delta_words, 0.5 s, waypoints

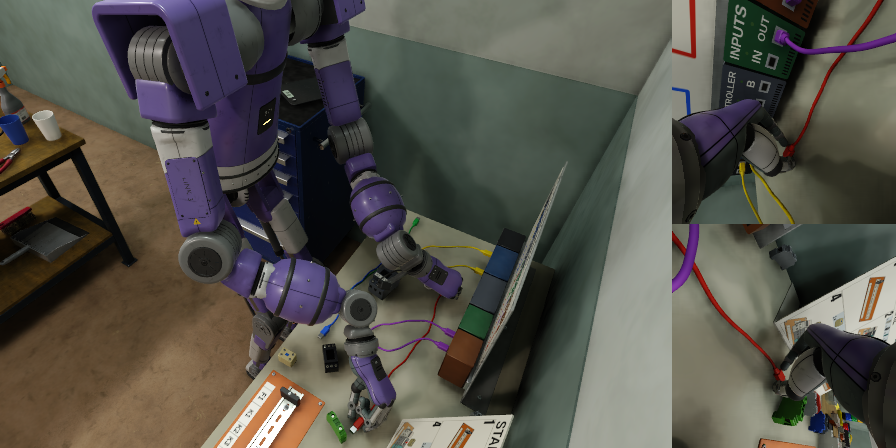R 66 842 314, -38 82 -43, 75 0 -66, 10, tips 15 29 124, 15 65 125, 7 44 74, -10 40 66. L 290 843 630, 33 82 47, -82 0 57, 10, tips 15 -29 124, 15 -64 126, 7 -44 74, -10 -40 66. Base. Camera 1526, 2 70 71, 100 -2 0

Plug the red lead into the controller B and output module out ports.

R right 0 close 10t500507500i500494500m500500500r500500500 L right 0 close 10t500495500i501508500m500500500r500500500 B500500500
